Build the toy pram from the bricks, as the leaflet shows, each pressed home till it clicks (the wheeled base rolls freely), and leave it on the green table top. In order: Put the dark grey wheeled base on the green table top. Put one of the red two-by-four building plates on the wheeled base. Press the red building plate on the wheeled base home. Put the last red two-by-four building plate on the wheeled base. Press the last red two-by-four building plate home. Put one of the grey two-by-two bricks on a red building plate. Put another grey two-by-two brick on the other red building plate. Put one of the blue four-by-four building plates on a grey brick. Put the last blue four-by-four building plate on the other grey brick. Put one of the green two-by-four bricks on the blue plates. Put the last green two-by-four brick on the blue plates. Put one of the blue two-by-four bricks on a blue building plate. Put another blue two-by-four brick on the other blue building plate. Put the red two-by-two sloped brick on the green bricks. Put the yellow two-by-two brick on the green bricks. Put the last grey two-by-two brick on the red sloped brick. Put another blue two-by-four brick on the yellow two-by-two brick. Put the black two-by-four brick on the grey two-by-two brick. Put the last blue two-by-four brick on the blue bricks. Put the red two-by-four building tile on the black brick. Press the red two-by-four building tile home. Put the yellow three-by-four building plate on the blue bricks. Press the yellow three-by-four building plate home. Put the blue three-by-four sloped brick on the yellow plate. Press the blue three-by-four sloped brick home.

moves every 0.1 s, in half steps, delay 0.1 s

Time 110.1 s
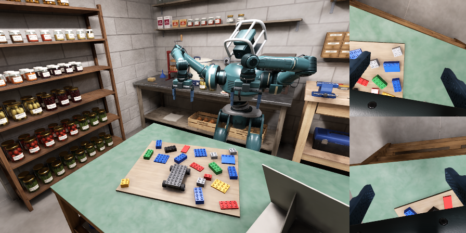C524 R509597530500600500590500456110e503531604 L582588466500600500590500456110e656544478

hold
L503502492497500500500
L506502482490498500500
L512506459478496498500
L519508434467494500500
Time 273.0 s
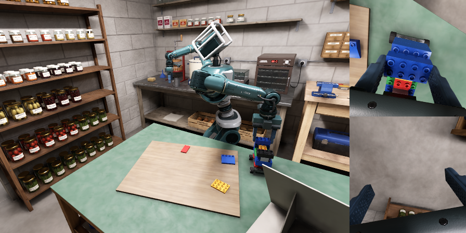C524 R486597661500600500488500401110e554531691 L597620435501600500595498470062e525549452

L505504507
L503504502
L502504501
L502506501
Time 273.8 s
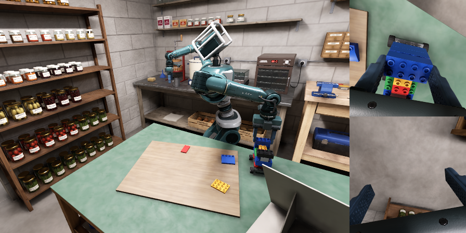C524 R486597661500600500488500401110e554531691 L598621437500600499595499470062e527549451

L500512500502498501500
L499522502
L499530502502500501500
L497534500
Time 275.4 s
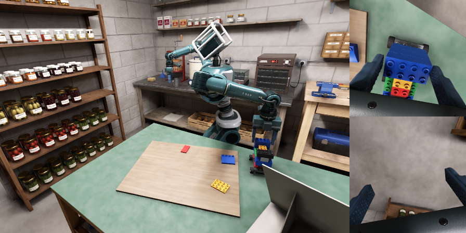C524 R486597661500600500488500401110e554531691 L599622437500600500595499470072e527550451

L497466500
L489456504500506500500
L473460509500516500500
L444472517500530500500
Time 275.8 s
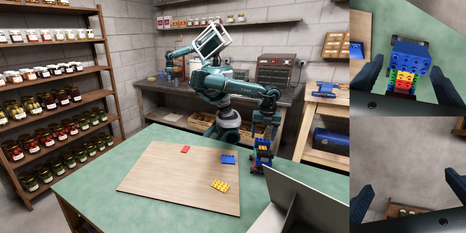C524 R486597661500600500488500401110e554531691 L597615437500600499594499467072e525548452

L415490524500544500500
L394498531500556500500
L383504535500564500500e419458599
L378514539500566500500
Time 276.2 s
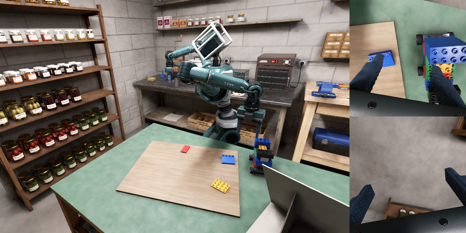C524 R486597661500600500488500401110e554531691 L579613442501600499578499438072e512541464

L376528538499566502500
L376540538502566501500
L378546536502566501500
L379550537500566500500
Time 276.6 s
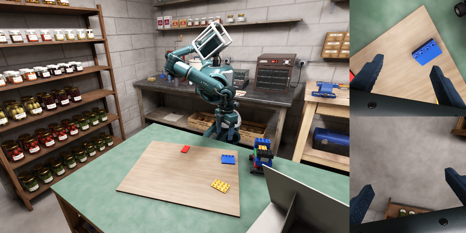C524 R486597661500600500488500401110e554531691 L553620450501600499540499409072e497536487

L379550537499566502500e470500596
L378550539500566503500e478502590
L379548537500564503500e483508583
L387546533502560501500e484516572
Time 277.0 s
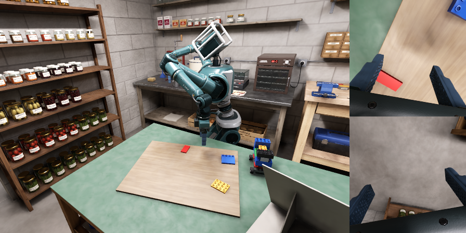C524 R486597661500600500488500401110e554531691 L528631458500600500493500400072e490537508

L401540529502552501500e487520556
L428530520500538503500e492512537
L454518513499524502500e498504522
L478508505e500502510
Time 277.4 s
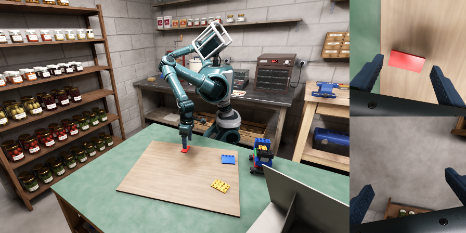C524 R486597661500600500488500401110e554531691 L509638463500600500461500408072e487540520

hold
L498500499502500501500
hold
hold
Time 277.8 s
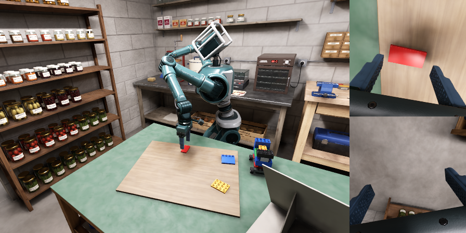C524 R486597661500600500488500401110e554531691 L508639463500600500458500409072e487541521

L503508500
L504516501
L502530501
L500536500500498500500
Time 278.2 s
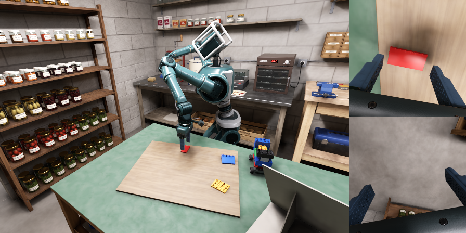C524 R486597661500600500488500401110e554531691 L508641463500600500458500409072e486541520

L500532500
L500520500499500502479
L500510500
L500504500500500500500
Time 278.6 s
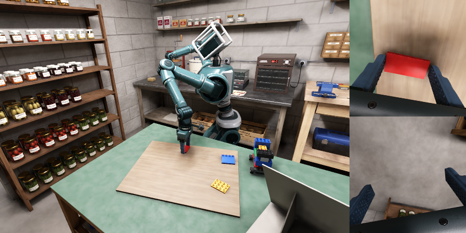C524 R486597661500600500488500401110e554531691 L508647463500600500459500409063e485545517

hold
L500500500500500500490
L500486500500500500490
L503470500
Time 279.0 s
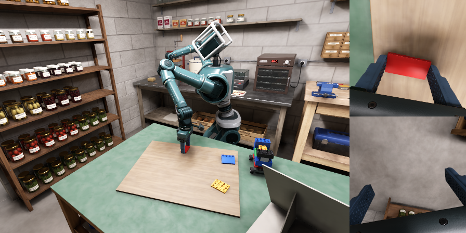C524 R486597661500600500488500401110e554531691 L508647463500600500459500409063e484545517

L508452496500496500500
L519446489501488498500
L540452475501476498500
L562462460500464500500
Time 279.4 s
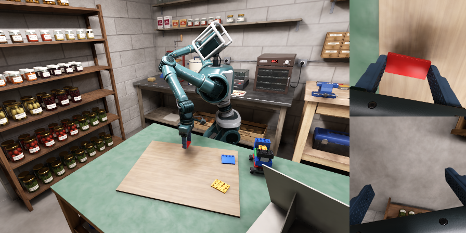C524 R486597661500600500488500401110e554531691 L511637462500600500464500407063e487540520

L583464446500452500500
L595460440501444498500e516488416
L601456437500440497500e522492410
L602456435500440497500
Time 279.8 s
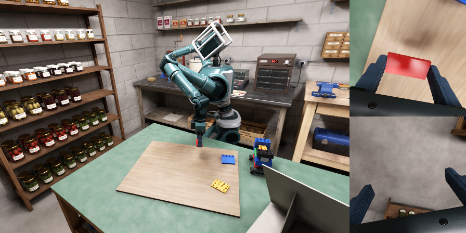C524 R486597661500600500488500401110e554531691 L528628451500600500499500400063e489538506

L602456435500440497500
L603458434500440497500
L603458434498440499500
L602460435498440499500
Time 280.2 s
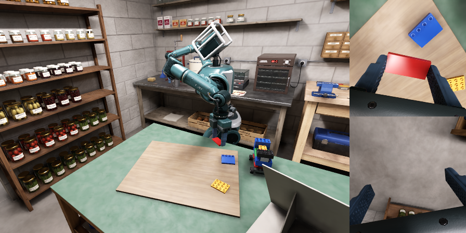C524 R486597661500600500488500401110e554531691 L550619437501600500542500409063e495538487

L604470436500440500500
L602484435500440500500
L602496435498440499500
L599500438500442497500
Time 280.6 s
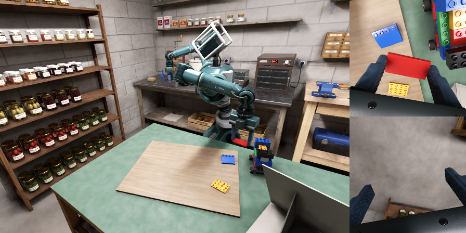C524 R486597661500600500488500401110e554531691 L571613424500600500576500435063e508543467

L589502445500448497500
L571504454498458499500
L548508469498472499500
L526512483498484499500
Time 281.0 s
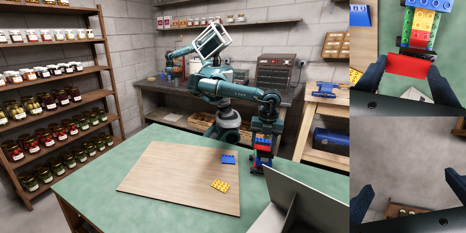C524 R486597661500600500488500401110e554531691 L588614414501600500594499465063e522552452

L512510491
hold
hold
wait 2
L500500503499498502500
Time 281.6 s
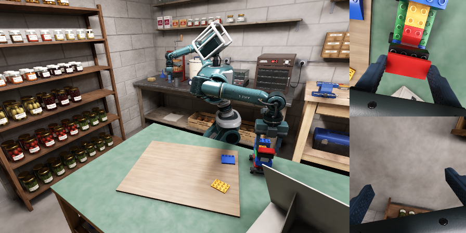C524 R486597661500600500488500401110e554531691 L591615412502600500595498469063e525554450

L501502506
L501502508e500490503
L501502506
L500504503
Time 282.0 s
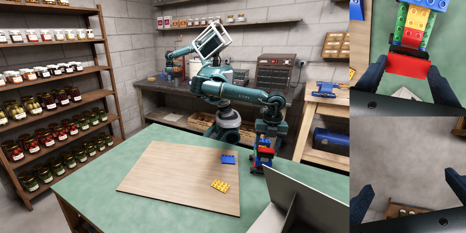C524 R486597661500600500488500401110e554531691 L591616413501600499595499470063e525553450

L500506503
L499508502
L499506502
hold
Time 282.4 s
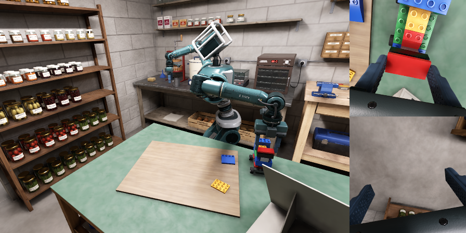C524 R486597661500600500488500401110e554531691 L591617414501600499595499470063e525553450

L499502502
hold
L498502499
hold
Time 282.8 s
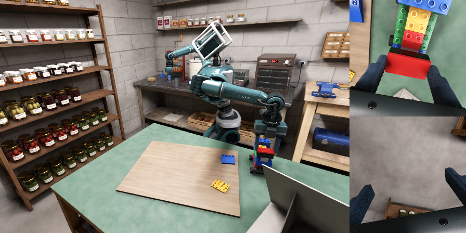C524 R486597661500600500488500401110e554531691 L591617414501600499595498470063e525553450

hold
hold
hold
L500500500500500500510
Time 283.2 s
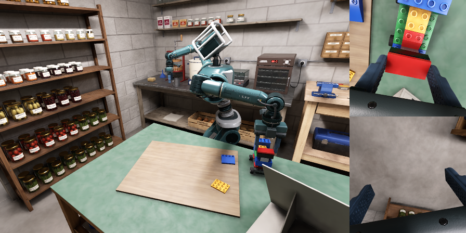C524 R486597661500600500488500401110e554531691 L591617414501600499595498470063e525553450

hold
hold
hold
L502498501
L500492500502500501500
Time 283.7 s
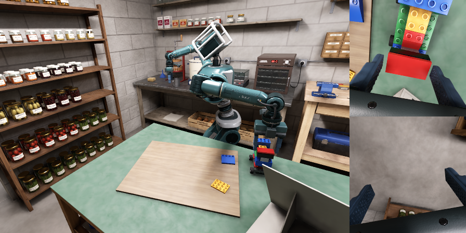C524 R486597661500600500488500401110e554531691 L591617414501600499595499470073e525553450

L500486500
L501488498500500503500
hold
hold
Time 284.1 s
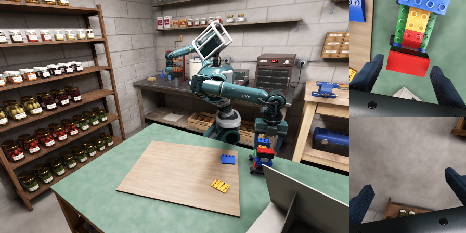C524 R486597661500600500488500401110e554531691 L591615414500600500595500470073e525553450

hold
L500500500500500500467
hold
hold
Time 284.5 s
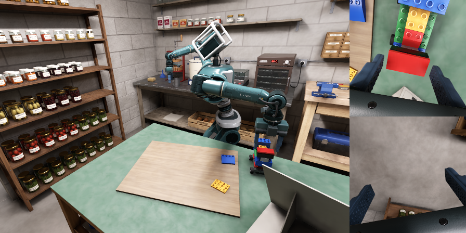C524 R486597661500600500488500401110e554531691 L591615414500600499595500470067e526553450

hold
hold
hold
L500504500
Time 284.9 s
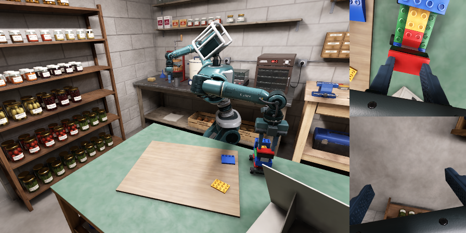C524 R486597661500600500488500401110e554531691 L591615414500600499595500470040e526553450

L500510500
L499516502
L499520502503500500500
L499528502
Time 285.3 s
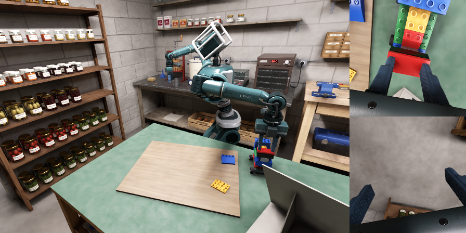C524 R486597661500600500488500401110e554531691 L591616414500600499595500470040e526553450

L497536500
L497534500
hold
L497534500
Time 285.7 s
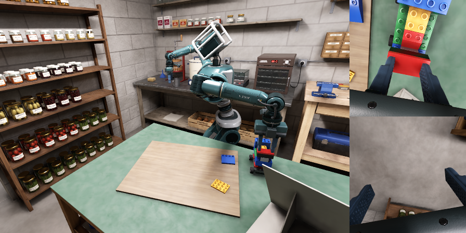C524 R486598662500600499488499401110e554531691 L591617414501600499595498470040e526553450

hold
hold
hold
L497518500
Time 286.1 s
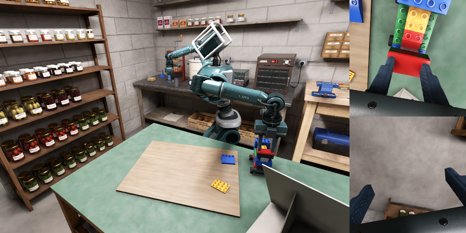C524 R486598662500600499488499401110e554531691 L591617414502600499595498470040e525553450

L498502499502500504500
L498492499500500503500
L498484499
L491476498499502502500
